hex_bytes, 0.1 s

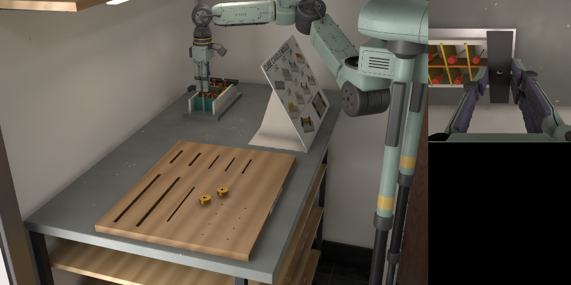R -52 568 1724, 0 100 0, -35 0 -93, 33. Base. Camera 690, -1 42 91, 100 3 0

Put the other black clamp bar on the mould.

7E880082A800800800FE8800800800
